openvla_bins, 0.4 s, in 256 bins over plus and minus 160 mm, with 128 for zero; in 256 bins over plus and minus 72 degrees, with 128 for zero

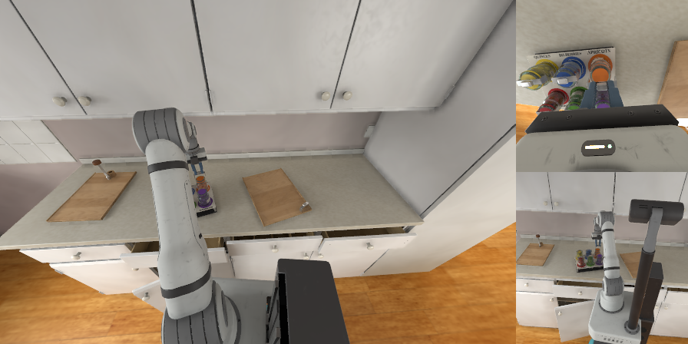R -301 -2 873, 1 76 65, 94 -23 26, 21. Base. Head -87 41. Camera 742, 0 -76 -66

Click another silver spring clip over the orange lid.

125 127 129 128 128 128 25 128 128 128 128 128
